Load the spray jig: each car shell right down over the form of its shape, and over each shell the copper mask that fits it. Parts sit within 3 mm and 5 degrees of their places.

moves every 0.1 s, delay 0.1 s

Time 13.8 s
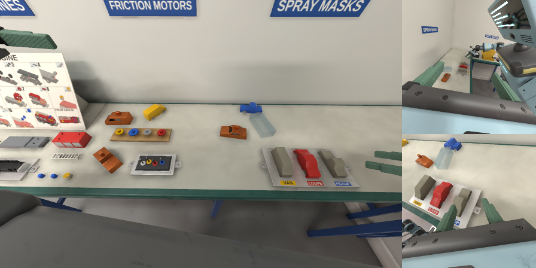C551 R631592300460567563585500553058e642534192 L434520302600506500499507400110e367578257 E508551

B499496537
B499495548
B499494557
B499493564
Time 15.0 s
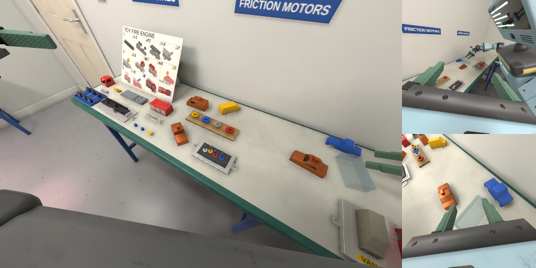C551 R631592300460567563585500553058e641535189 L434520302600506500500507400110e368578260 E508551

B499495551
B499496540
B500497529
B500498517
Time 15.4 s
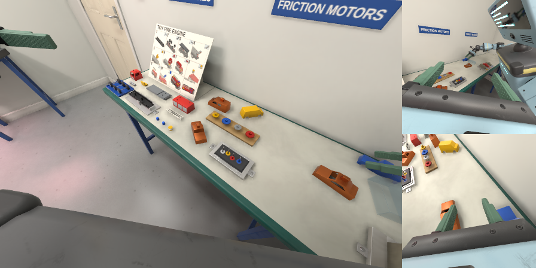C551 R631592300460567563585500553058e641535191 L434520302600506500500507400110e368578258 E508551

hold
hold
hold
hold
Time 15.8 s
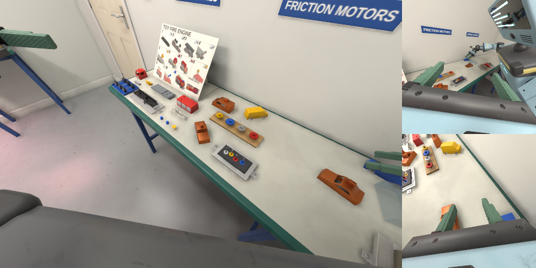C551 R631592300460567563585500553058e642534192 L434520302600506500500507400110e367578257 E508551

hold
E496499
E480496
E451491
E417485
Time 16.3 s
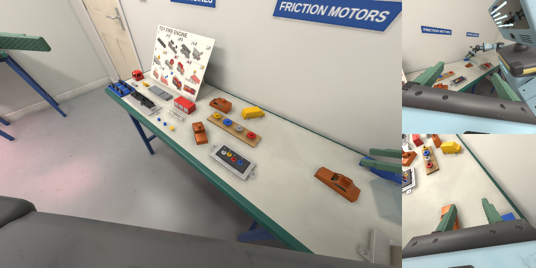C550 R628593306458567561582500557058e643535198 L431520299600506504504507400110e366578251 E506550

E387480
E366476
E357474
E361475
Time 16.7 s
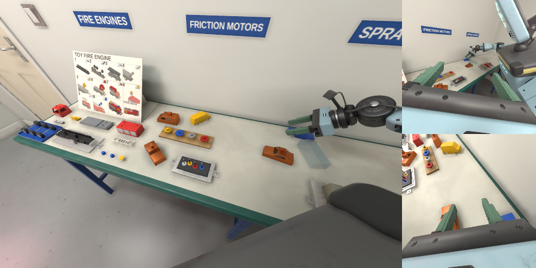C545 R578594355434567535547500588058e641536268 L407522258586506550550507413110e372580186 E478545

E377478
E404483
E440489
hold
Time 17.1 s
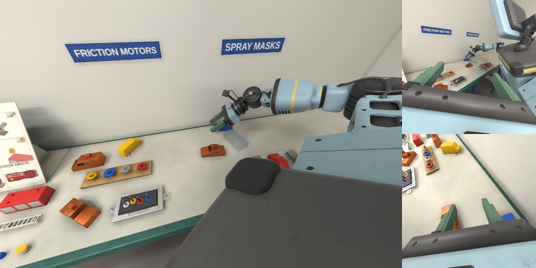C540 R506596377426567498497500600058e604538331 L404524208551506586586507449110e410582127 E449540

hold
hold
hold
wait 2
R505499509500499499500
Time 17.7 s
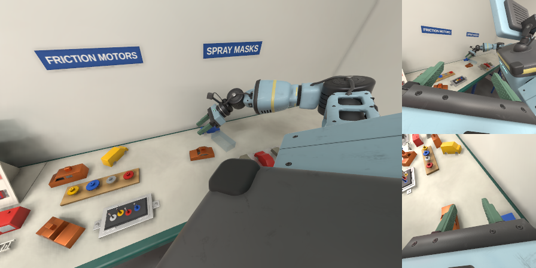C539 R496597377426567493491500600058e597539338 L406524202545506589589507455110e416582122 E445539

R510497519500497498500
R514497529501496497500
R518499536501495496500
R520502540501494496500
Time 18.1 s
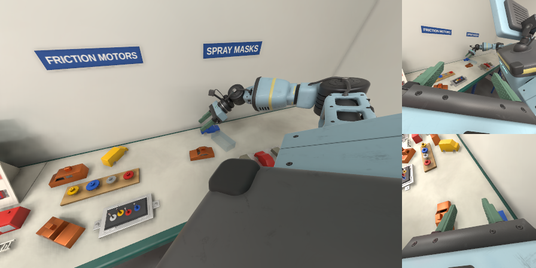C539 R500596384428569491487500599058e595540339 L406524202545506589589507455110e416582122 E445539

R520504540501494496500
R518507534501495496500
R514508526501496497500
R507506515
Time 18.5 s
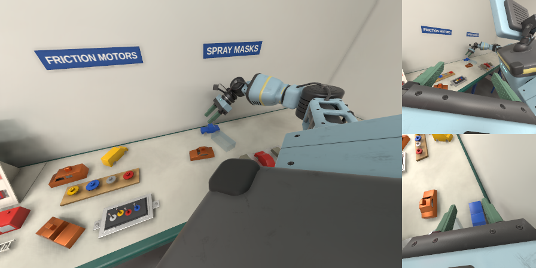C539 R509597400433573485479500598058e587547345 L406524202545506589589507455110e416582122 E445539

hold
R500500501
hold
R500502500
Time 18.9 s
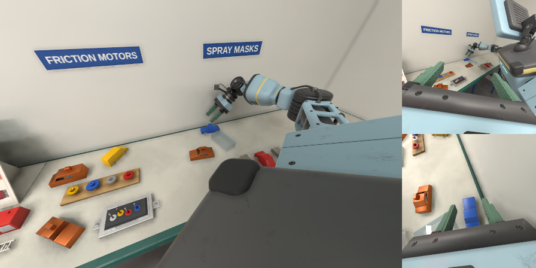C539 R510599404435574484477500597058e584550346 L406524202545506589589507455110e416582122 E445539

R496512497500501499500
R492523494
R493531494501500499500
R497531498
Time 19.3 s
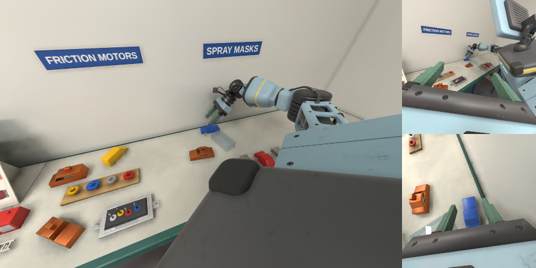C539 R509604403435575485478500597058e583551346 L406524202545506589589507455110e416582122 E445539

R499526500
R500518500
R500509500
hold
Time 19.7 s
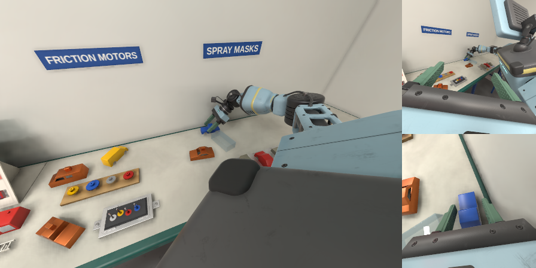C539 R508615403435575485477499597058e582554347 L406524202545506589589507455110e416582122 E445539

hold
hold
R500500500500500500480
hold
hold
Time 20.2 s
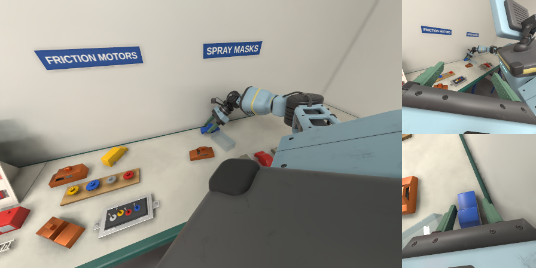C539 R508616403436575485477499597052e581554347 L406524202545506589589507455110e416582122 E445539

hold
hold
R500500500500500500495
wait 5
Re500506500
hold
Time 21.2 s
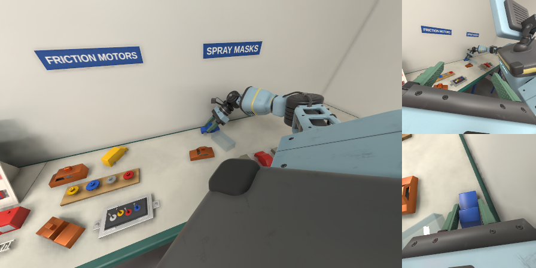C539 R508616403435575485477499597042e581554347 L406524202545506589589507455110e416582122 E445539

Re502508497
hold
Re501508498
hold
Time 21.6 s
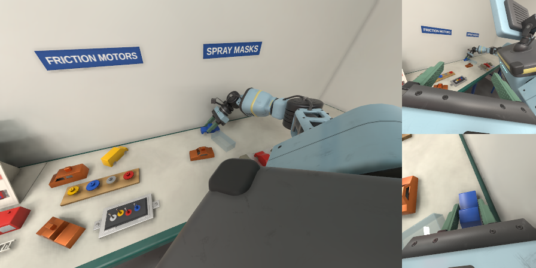C539 R508616403436575486477499597042e582557346 L406524202545506589589507455110e416582122 E445539

Re500510498
Re500511498
R501500500e500513497
Re499513498
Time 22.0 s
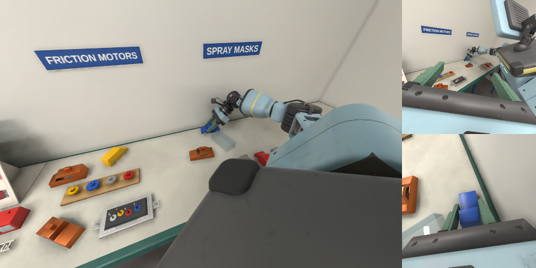C539 R508616403436575485477500597042e582561345 L406524202545506589589507455110e416582122 E445539

Re498514498
Re497516497
Re497517496
Re496517496
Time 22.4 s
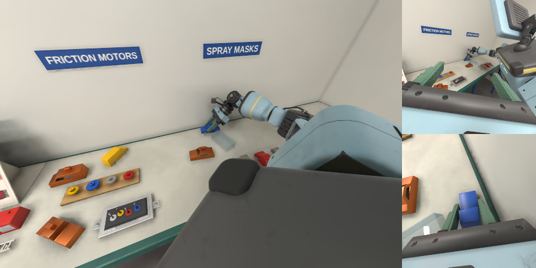C539 R508616403436575485477500597042e581567344 L406524202545506589589507455110e416582122 E445539

Re494518496
R500499500e493518496
R500491500e496508499
R500479500e501495502
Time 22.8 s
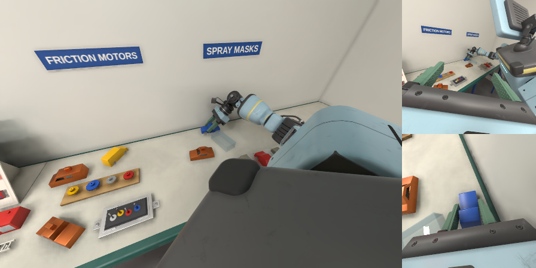C539 R508616402436575485477500597042e579575342 L406524202545506589589507455110e416582122 E445539

R501464500500503500500e508486502
R502455499500507500500
R507461496500509500500e519487495
R513473492499511500500e522497489
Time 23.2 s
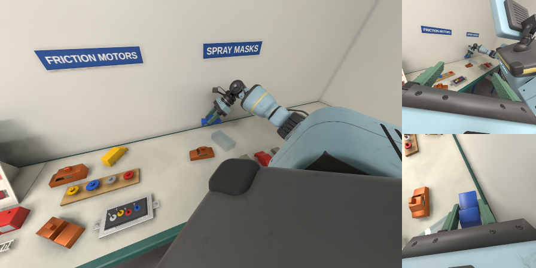C539 R509599402435575490484499599042e583570343 L406524202545506589589507455110e416582122 E445539

R517482491499512500500
R522488487500513500500
R528495483500515500500
R533499481500517500500
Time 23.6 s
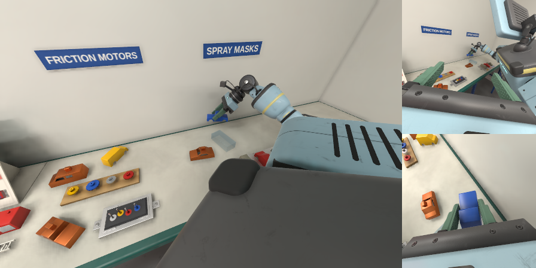C539 R517593397434575503504500600042e592573336 L406524202545506589589507455110e416582122 E445539

R537500479500519500500
R539501478499519500500
R539502478499519501500
R538502477500519500500e511526460
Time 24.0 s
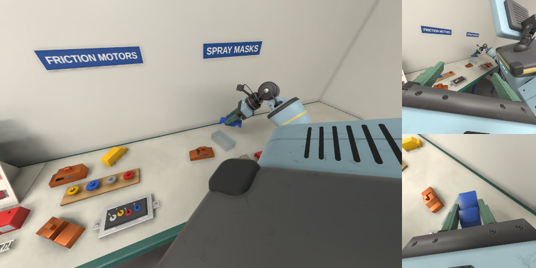C539 R533592388437575521531500595042e601587320 L406524202545506589589507455110e416582122 E445539

R538502477500519500500
R538502477500519500500
R538503477499519500500
R538503477499519500500
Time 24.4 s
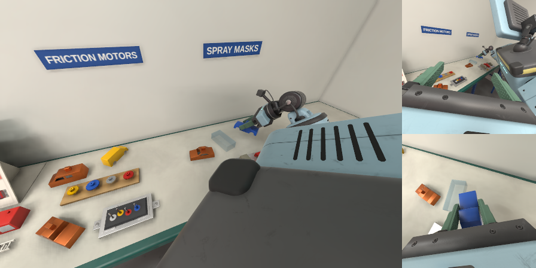C539 R550593378446575539558499582042e606596302 L406524202545506589589507455110e416582122 E445539

R539503477500519500500
R539504477500519500500
R540504477500519500500e496512460
R539505477499519500500
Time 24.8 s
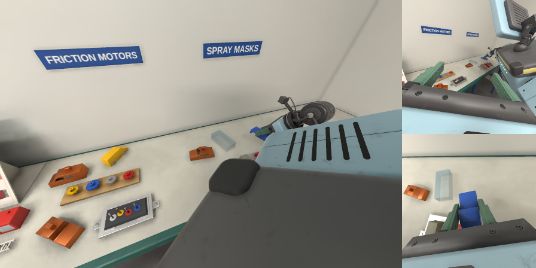C539 R568594368459575553579499561042e607602284 L406524202545506589589507455110e416582122 E445539

R539506476499519500500
R538507477500517500500
R534508479500512500500
R525508484500507500500
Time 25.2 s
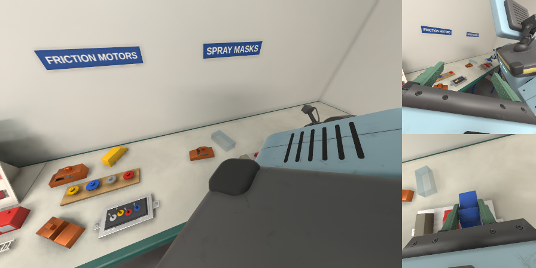C539 R585597358474574562592500539042e605605267 L406524202545506589589507455110e416582122 E445539

R513505493
R503501499
hold
hold
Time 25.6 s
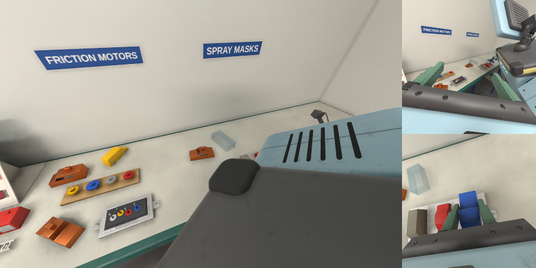C539 R590598355477574563594500535042e603606260 L406524202545506589589507455110e416582122 E445539

R499514501
R499527501500500499500e484512490
R499527501
R499520501
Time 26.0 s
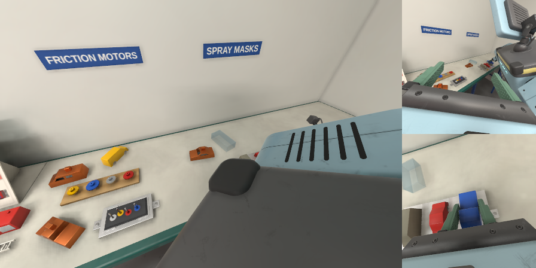C539 R589606355477575563594499535042e600608258 L406524202545506589589507455110e416582122 E445539

R500515500
R500512500
R500507500
hold
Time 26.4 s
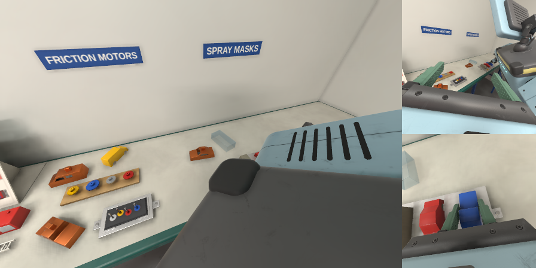C539 R589612355477575563594499535042e596611255 L406524202545506589589507455110e416582122 E445539

hold
R500500500500500500516
hold
hold
hold
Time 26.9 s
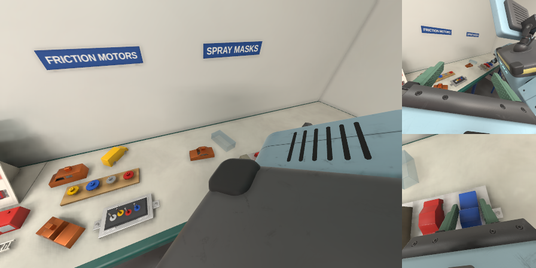C539 R589612355477575562593499536055e596611254 L406524202545506589589507455110e416582122 E445539

hold
hold
R500492500
R500482499
R500472500501500500500
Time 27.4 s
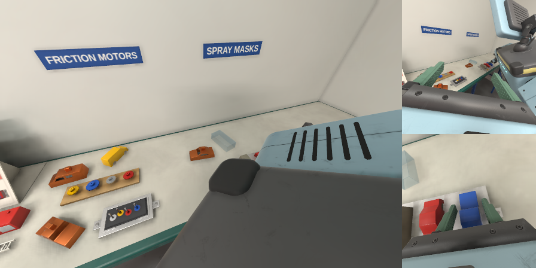C539 R589611355477575563594499535058e597610255 L406524202545506589589507455110e416582122 E445539

R500466501502500501500e513492515
R497464507504500502500
R494469513506500503500
R492486518506501503500
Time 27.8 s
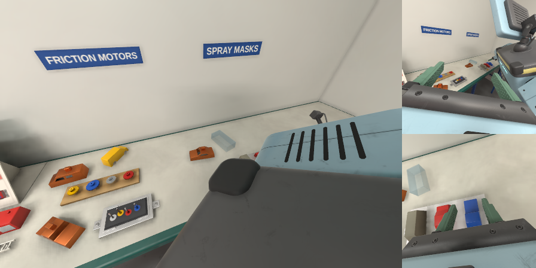C539 R589597356476572565594499535058e602607261 L406524202545506589589507455110e416582122 E445539

R492501519504501502500
R494505512502500501500
R498502504
hold
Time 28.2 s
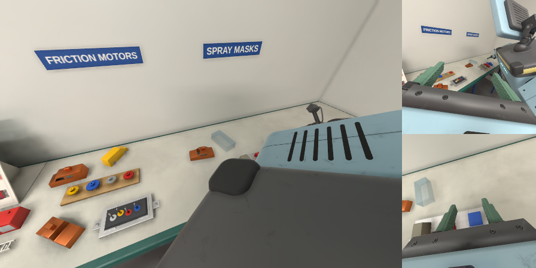C539 R585594363475567569594500535058e602608266 L406524202545506589589507455110e416582122 E445539

hold
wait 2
B500500498
B499500492
B498499484
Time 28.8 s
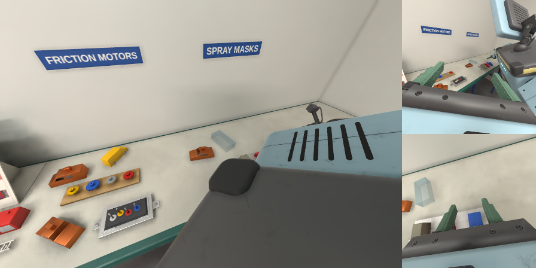C539 R585594363475567570594500535058e601608266 L406524202545506589589507455110e416582122 E445539

B497499476
B497498468
B496498460
B495498452
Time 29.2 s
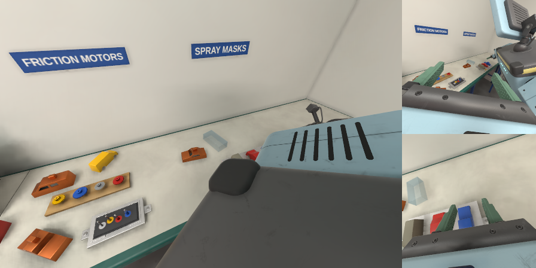C539 R585594363475567570594500535058e601608266 L406524202545506589589507455110e416582122 E445539

B494497446
B493497440
B493497434
B492497429
